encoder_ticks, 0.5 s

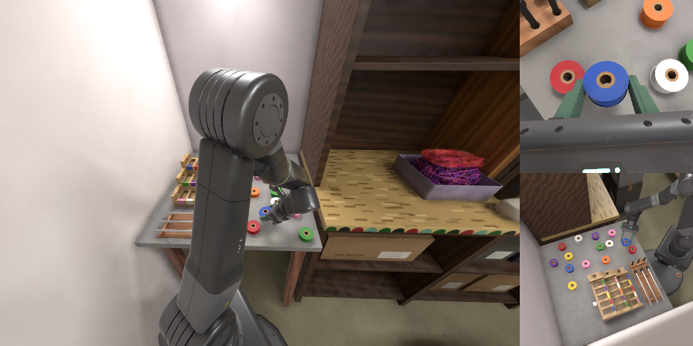R joints 73 29 101 49 58 -125, 270 -338 62, 63 15 -77, 34 -94 9, 55. Torso joints 469. Base. Camera -98 -51 618, 66 -45 -60, -56 -83 0
2875,2380,3202,2609,2706,625,55,469,0,0,2048

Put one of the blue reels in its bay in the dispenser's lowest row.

2582,2265,3232,2307,2556,996,50,469,0,0,2048
